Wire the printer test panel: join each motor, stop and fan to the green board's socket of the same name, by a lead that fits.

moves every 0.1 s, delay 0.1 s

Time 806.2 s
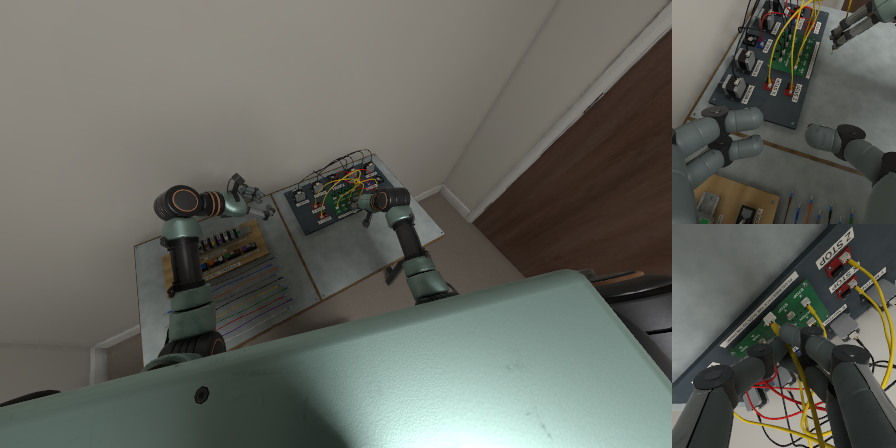C559 R521674372466581548410458507000t500494647i512504649m488502647e559628266 L449637349555566551568500427029t500524629i512477630m488477630e434626246

hold
hold
hold
R493507506500500501500
R489515513
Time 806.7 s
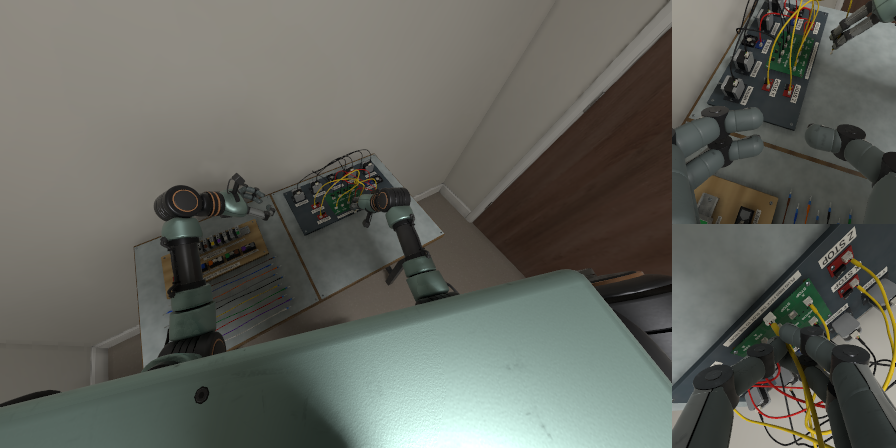C559 R521675373466581548410457507000t500494647i512504649m488502647e558628267 L449636349555567551568500427029t500524629i512477630m488477630e433626246

R487517517500500501500
R487513517500501501500
R487508517
R488504517
R490502517
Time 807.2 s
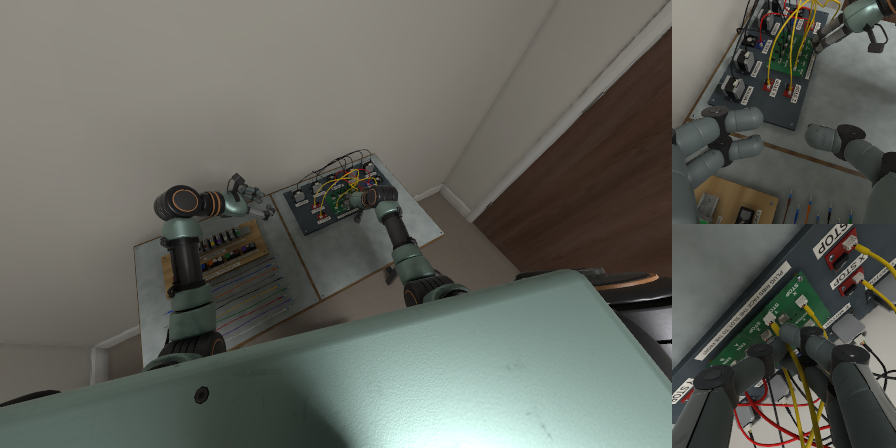C559 R514682382464580548411456508000t500494647i512504649m488502647e552626275 L449636349555567551568500427029t500524629i512477630m488477630e433626246

R491501515
R491500514
R493500512
R496499507
R499499502
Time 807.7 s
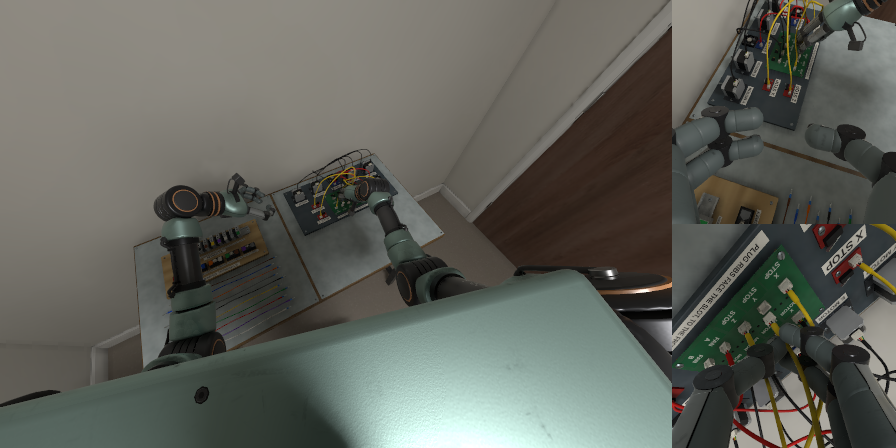C559 R509683389464580548411456508000t500494647i512504649m488502647e548622284 L449636349555567551568500427029t500524629i512477630m488477630e433626246

hold
hold
hold
hold
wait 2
R500503499500501500500
